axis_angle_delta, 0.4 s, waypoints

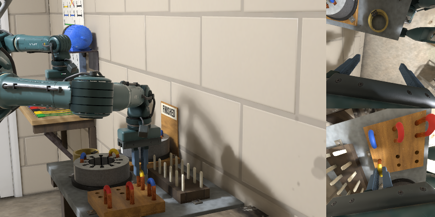R 445 -229 931, 0 0 -100, -100 -1 0, 11. L 348 269 1047, 2 1 -100, -100 0 -2, 110. Base. Camera -1 -1438 1367, 39 90 -20, 92 -40 -2

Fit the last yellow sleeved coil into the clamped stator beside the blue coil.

right position: -0.8 1.1 7.6; rotation: 0.01 -0.02 1.00 4.5; gripper: 0.0
left position: 0.0 0.0 0.0
base: 0.0 0.0 0.0
